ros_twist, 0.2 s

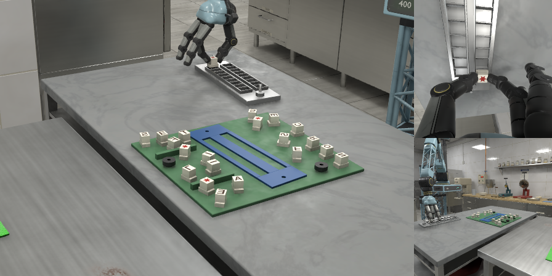R 399 -543 62, 9 -3 -100, 92 -38 10, 16, tips 0 -22 175, 30 97 176, 0 18 177, -30 95 176. Camera 1883 733 702, -68 -60 -42, -66 75 2

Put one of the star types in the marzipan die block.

twist: {linear: {x: 0.000, y: -0.001, z: -0.025}, angular: {x: 0.00, y: 0.00, z: 0.00}}
gripper: {position: 0.001}
thumb: {thumb_x: 0.000, thumb_y: 0.000, thumb_z: 0.000}
index: {index_x: 0.000, index_y: 0.000, index_z: 0.000}
middle: {middle_x: 0.000, middle_y: 0.000, middle_z: 0.000}
ring: {ring_x: 0.000, ring_y: 0.000, ring_z: 0.000}
